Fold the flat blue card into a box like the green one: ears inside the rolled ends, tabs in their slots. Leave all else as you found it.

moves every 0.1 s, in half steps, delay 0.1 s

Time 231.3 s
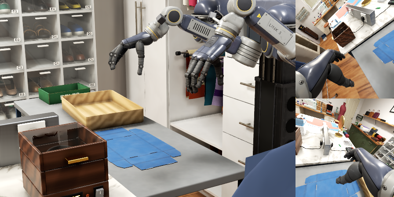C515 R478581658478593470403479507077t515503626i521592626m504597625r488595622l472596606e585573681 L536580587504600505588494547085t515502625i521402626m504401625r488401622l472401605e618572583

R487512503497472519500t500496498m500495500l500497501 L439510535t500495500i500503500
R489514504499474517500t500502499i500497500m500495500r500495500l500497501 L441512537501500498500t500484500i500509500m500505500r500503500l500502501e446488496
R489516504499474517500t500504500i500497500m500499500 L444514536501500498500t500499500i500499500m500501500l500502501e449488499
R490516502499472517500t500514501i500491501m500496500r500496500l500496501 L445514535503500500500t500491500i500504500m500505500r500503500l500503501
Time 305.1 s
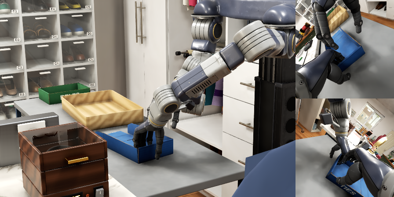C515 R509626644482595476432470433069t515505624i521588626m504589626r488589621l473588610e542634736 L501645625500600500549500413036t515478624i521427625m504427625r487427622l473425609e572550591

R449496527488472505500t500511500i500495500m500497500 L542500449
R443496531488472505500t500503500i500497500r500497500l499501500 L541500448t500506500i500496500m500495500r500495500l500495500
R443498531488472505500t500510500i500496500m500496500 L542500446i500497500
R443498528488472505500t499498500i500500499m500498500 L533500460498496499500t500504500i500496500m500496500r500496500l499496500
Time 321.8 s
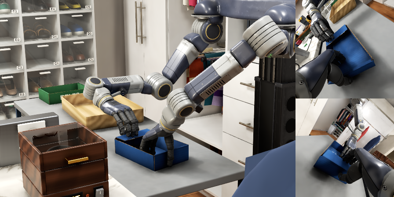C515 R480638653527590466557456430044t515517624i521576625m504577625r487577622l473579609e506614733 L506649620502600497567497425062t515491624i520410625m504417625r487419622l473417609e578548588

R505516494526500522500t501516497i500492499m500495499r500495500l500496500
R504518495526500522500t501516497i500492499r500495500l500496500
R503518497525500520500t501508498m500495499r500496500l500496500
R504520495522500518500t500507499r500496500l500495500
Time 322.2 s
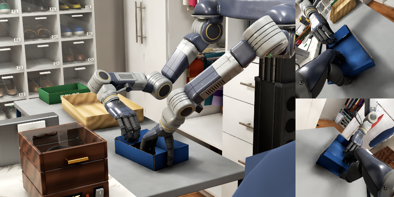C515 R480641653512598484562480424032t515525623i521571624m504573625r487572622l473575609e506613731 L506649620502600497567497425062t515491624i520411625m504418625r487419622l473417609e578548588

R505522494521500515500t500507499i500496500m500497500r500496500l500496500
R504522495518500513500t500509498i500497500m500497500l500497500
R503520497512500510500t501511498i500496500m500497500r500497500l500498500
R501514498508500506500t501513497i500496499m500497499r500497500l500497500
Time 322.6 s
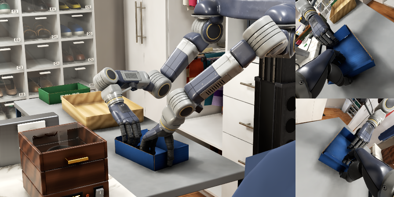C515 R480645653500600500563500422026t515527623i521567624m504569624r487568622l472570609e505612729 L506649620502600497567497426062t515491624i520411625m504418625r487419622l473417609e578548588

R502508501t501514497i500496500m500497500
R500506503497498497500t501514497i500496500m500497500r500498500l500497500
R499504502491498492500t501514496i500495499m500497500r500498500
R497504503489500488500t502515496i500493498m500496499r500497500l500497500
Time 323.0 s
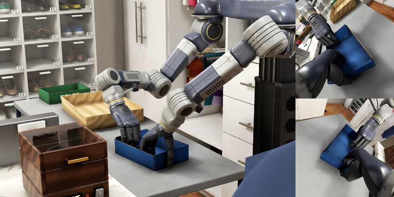C515 R479646653497600503563504422018t515531623i521564625m504565624r487565622l472567609e505612729 L506649620502600497567497426062t515491624i520411625m504418625r487419622l473417609e578548588

R498504506488500490500t502516495i499491497m500496499
R498502506488500490500t501516495m500496499r500498500l500498500
R498502506489500491500t501516495i500490497m500495499r500496499
R497502503491500492500i500490497m500495498r500495498l500499500
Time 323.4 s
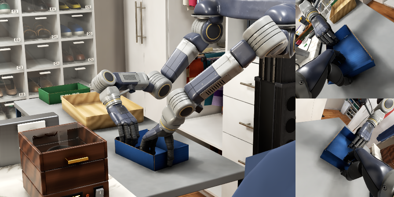C515 R479646654502600496563495422013t515535622i521563624m504563624r487563622l472564609e505613731 L506649620502600497567497426062t515491624i520411625m504418625r487419622l473417609e578548588

R499502502495500493500t502516495i500489497m500494498l500498500
Rt502517494i499488496m500493498r501495498
Rt502517493i499488496r501496499l500498500
Rt503519493i499487496m500493498l500498500
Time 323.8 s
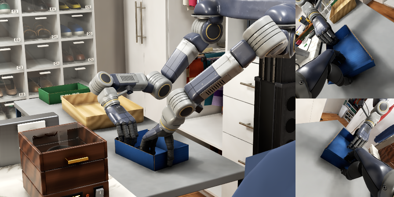C515 R478646655507599491562489422007t515538622i521560624m504561624r487561621l472562609e506613732 L506649620502600497567497426062t515491624i520411625m504418625r487419622l473417609e578548588

Rt503520492
Rt503521492i500487495m501493497r500496499l500498500
Rt503522491i500486495m501492497l500498500
Rt503523490i500485494r500496499
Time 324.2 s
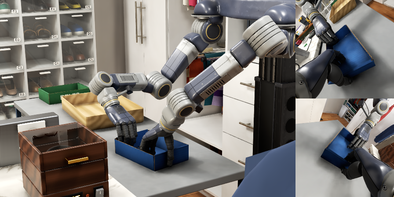C515 R478647655507599492562489422004t515540622i520558624m504559624r488559621l472560609e506613732 L506649620502600497567497425062t515492624i520411625m504418625r487419622l473417609e578548588

Rm500492497r500496498
Rt504524489m500493496r501496499l501497499
Rt504524488i499486493m500493496 Lt500496500
Rt504525488i499485493
R505504497502500501500t504526487m501492496r500495498
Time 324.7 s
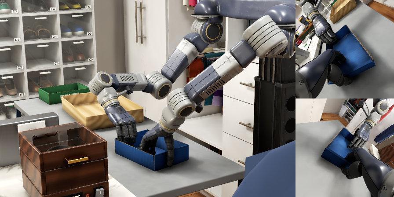C515 R478647655507599492562489422000t515541622i521556624m504557624r488557621l472558609e506613732 L506649620502600497567497425062t515492624i520411625m504418625r487419622l473417609e578548588

R505508494505500507500i499484493 L507520501
R505512494509500508500t504527486 L508512499
R505516494509500508500t504528485i500484492m500492495 L510498498
R505520494508500506500t505529484i501483491m500491495 L507474498t500496500i501503500
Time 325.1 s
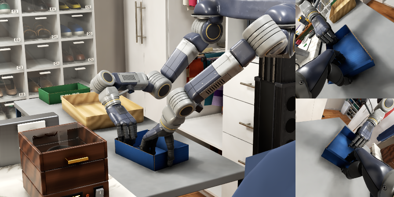C515 R478647655502600497563496422000t515541622i519556624m505556624r488557621l472557609e505613731 L506648619503600497567495426062t515490624i520409625m504417625r487419622l473417609e578547588

R505522497506500502500t505532481i500483492m500492497r501496499 L506450499498500499500
L509450502506494508500t500499500i500502500r500499500l500499500
R504522501 L513464506514486517500t500501500m500498500r500497500
L516470508519482521500t500503500m500497500r500495500l500497501e582528470
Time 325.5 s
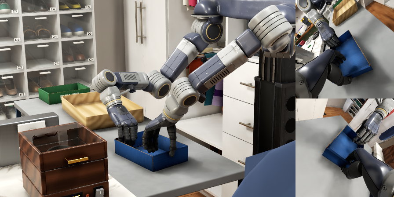C515 R478647655500600499563499423000t515542621i516557623m504557624r488557621l473556608e505612730 L508639620500600499569500428059t515489624i521413625m504417625r487419622l473417609e582541588

L518470510518480523500t500503500l500495500e584536474
L515470513515478523500e583530481
L513472519513476521500m500498501r500498500
L508474525512476520500l500499500
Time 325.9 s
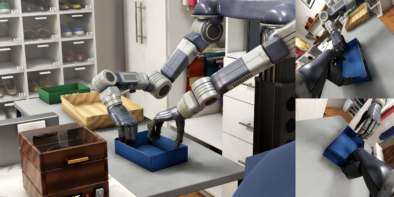C515 R478647654500600499563499423000t515542621i516557623m504557624r488556621l473556608e505612731 L511632623482598510578521441063t515492624i521414626m504414625r487414622l473412609e600547583

L503478531510474519500t500501500i500499500m500499500l500499500
L502484535509472518500
L499490538507472516500t500501500m500499500r500499500l500499500
L495494543506470515500i500499500m500499500
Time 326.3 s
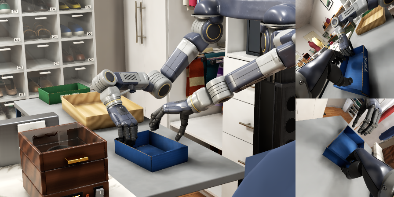C515 R478647654500600499563499423000t515542621i516557624m504557624r488556621l473556608e505612730 L511628630465593511584536460065t515493625i521413626m504413625r487413622l473410609e610551582

L494496547504468514500t500502500m500499500r500498500
L494498547501468511500i500499500m500499500
L493498546499466507500i500498500m500499500l500498499e425520503
L493500549500466503500m500499500e406528510
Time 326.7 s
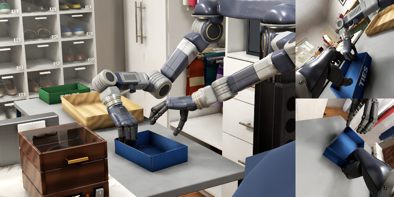C515 R478647654500600499563499423000t515542621i517557624m504557624r488556621l473556608e505612730 L510627640455589504587545482068t515495625i521412626m504412625r487411622l473411609e605556582

L490500549500464500500t500501500m500499500r501499500l499497499e396540515
L487502547498464496500m500499500
L486506545501466493500t500502500i500499500m500498500r500498500
L481508542502466491500
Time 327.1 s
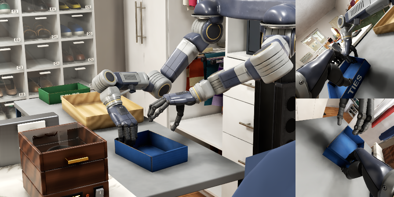C515 R478647654500600499563499423000t515542621i517557624m504557624r488556621l473556608e505612730 L508627651457590493590544506070t515495625i521411626m504411625r488410622l473409609e583565585

L478510539502466488500i500499500l500498499e405550558
L478510539503468487500i500499500
L478510539506468487500t500501500i500499500m500499500r500499500l500497499
L481512539507468488500i500499500
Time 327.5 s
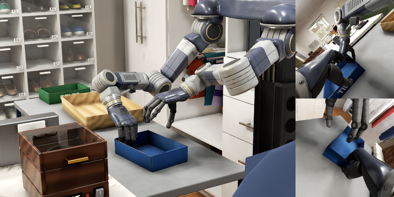C515 R478647654500600499563499423000t515542621i517557624m504557624r488556621l473556608e505612730 L504629660468594486589535529072t514497625i521410626m504409625r487409622l473410609e562577598

L482514534509470486500t501502500i500499500m500499500r500499500
L486522530510470488500i500499500m500499500
L490528525510472491500t500501500e473528548
L493520515508484494500
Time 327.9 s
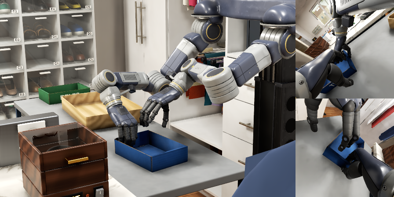C515 R478647654500600499563499423000t515542621i517557624m504557624r488556621l473556608e505612730 L501634668481597487582523552075t515498625i521409626m504408625r487408622l473406608e552587611

hold
R503522500503502500500 L501502498500500500500
hold
L501500496
